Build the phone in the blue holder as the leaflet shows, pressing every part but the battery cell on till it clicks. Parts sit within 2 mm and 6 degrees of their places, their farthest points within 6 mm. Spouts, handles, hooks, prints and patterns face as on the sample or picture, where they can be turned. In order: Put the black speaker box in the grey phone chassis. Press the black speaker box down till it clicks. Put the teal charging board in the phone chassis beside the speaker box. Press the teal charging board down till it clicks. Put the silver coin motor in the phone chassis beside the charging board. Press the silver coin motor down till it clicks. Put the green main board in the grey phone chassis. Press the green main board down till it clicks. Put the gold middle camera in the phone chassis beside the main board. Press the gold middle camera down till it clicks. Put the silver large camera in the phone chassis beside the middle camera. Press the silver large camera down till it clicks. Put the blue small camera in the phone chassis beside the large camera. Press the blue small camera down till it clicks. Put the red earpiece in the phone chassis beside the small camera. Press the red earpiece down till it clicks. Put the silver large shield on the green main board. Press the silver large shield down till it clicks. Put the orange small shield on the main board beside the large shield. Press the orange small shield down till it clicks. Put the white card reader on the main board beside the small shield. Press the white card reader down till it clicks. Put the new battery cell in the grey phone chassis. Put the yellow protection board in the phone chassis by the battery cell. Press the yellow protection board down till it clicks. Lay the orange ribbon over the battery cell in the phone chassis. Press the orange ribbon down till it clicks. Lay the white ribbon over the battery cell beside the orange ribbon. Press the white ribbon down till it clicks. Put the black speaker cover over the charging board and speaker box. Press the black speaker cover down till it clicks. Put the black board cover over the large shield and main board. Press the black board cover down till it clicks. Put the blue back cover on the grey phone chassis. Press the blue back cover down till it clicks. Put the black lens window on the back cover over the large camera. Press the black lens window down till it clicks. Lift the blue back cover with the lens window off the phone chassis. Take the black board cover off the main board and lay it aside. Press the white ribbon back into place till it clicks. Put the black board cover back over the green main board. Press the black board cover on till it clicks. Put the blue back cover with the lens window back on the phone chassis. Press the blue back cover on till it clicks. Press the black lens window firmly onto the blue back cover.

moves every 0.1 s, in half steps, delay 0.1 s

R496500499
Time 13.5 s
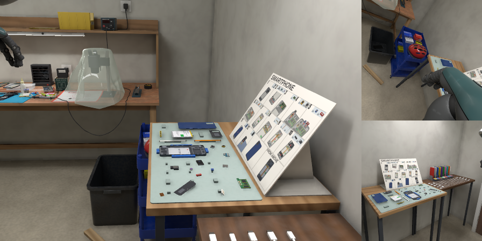C520 R375533445500600500550500586097t515488623i521606624m504606625r487607622l472604602e430482375

hold
Re502496502
Re503490505
Re505486507
R496502499e505482507
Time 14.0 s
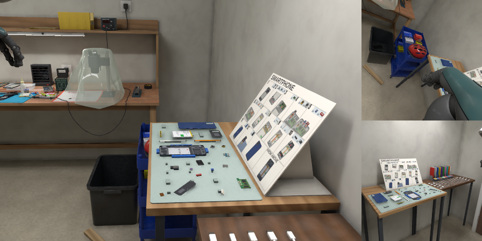C520 R375533445500600500550500587097t515488623i521606624m504606625r487607622l472604602e430481375

R498502500e504478509
Re506476511
Re506474511
Re506474511
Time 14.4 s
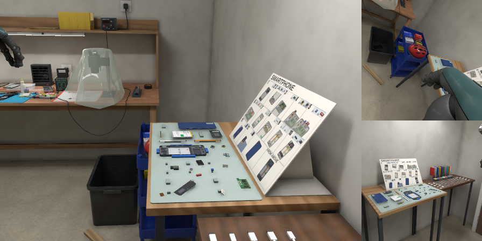C520 R375533445500600500550500587097t515488623i521606624m504606625r487607622l472604602e431476377

Re504474513
Re504476513
R496500497e504480511
R496500497e502484509
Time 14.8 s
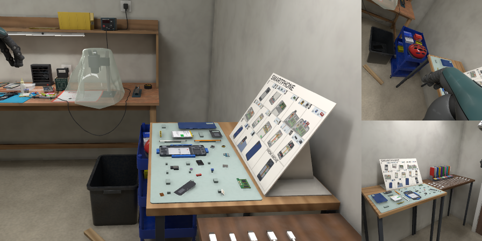C520 R375533445500600500550500586097t515488623i521606624m504606625r487607622l472604602e431470379

R496498499e503486507
R496498499e501490504
Re502496502
hold
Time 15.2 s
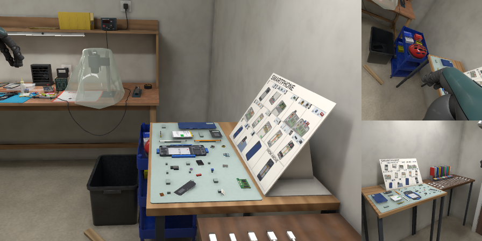C520 R375533445500600500550500586097t515488623i521606624m504606625r487607622l472604602e432467381

hold
hold
B502501499
B505503495
B510506490
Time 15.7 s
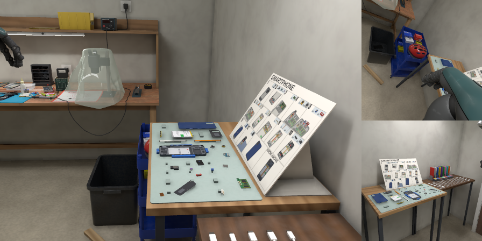C520 R375533445500600500550500586097t515488623i521606624m504606625r487607622l472604602e432467381

B515509485
B521513481
B526516476
B531518471
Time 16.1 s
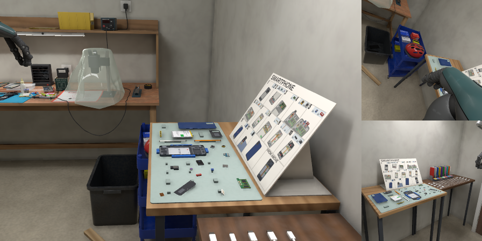C520 R380533451500600500554500584097t515488623i521606624m504606625r487607622l472604602e433467384

B535520467
B539522463
B543524460
B547526457
